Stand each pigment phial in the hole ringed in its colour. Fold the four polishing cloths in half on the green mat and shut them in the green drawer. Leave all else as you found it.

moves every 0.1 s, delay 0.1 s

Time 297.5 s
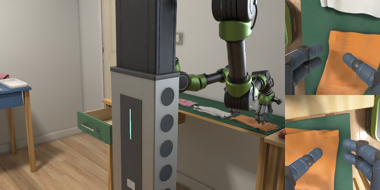C515 R651632622498600498421497439031t500475645i512524646m488524646e591580540 L628631660499600498576502565031t500525645i512477646m488476646e537578611

R499501499 L499501500
R499504499 L499503500
R498507499 L499507500
R498510500 L499510500
R498511500501500499500 L499512500501500500500
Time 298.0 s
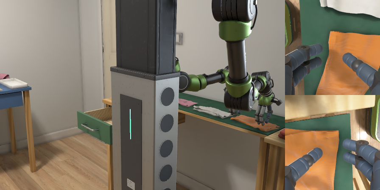C515 R651633622498600498421497439031t500475645i512524646m488524646e591580540 L628633660499600498576502565031t500525645i512477646m488476646e537578611

R498512500 L499513501
R499512500501499499500 L499513500
R499512500 L499512500
R499510500 L499511500
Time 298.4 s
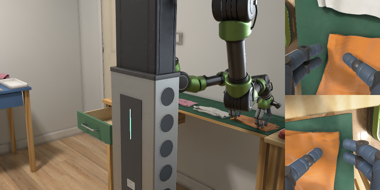C515 R651637622498600499421498439031t500475645i512524646m488524646e590580539 L628637660499600499576502565031t500525645i512477646m488476646e537578611

R499508500 L499508501
R499505499500500499500 L499505500
hold
hold
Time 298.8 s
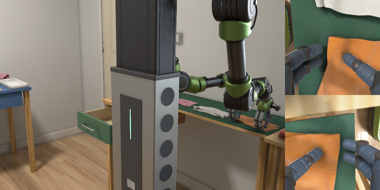C515 R651640622499600499421499438031t500475645i512524646m488524646e590580539 L628640660499600499576502566031t500525645i512477646m488476646e537578611

hold
L500500500
R499501500 L500501500
R499503500 L500503500500500499500
R499504500 L499504500
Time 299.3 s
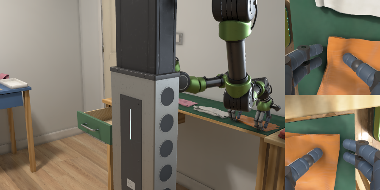C515 R651640622499600499421499438031t500475645i512524646m488524646e590581539 L628640660499600499576502565031t500525645i512477646m488476646e537578612

R499505499 L499505499
R499505499 L499505499
R499506499t500499500 L499506499
hold
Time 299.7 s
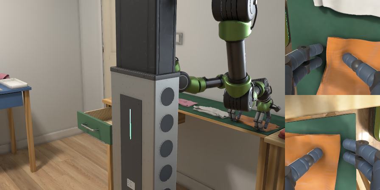C515 R651641622500600499421499438031t500476645i512524646m488524646e590580539 L628641660500600499576501565031t500524645i512477646m488476646e537578611

R499505499 L498505499t500501501
Rt500498501 L498504499t500502501
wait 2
Rt500497501 L498504499500500501500
R498504499500500500500t500497502 Lt500503502
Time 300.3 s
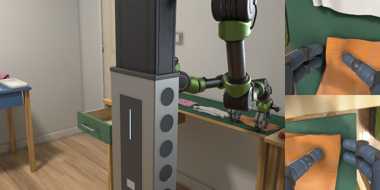C515 R651641622500600500421500438031t500476645i512524646m488524646e590580539 L628641661500600500576500565030t500524645i512477646m488476646e537578611

L498505499500500500500
Rt500496502
R499504499t500504500i500496500m500496500 L498504499t500496501i500504501m500504501
Lt500495500
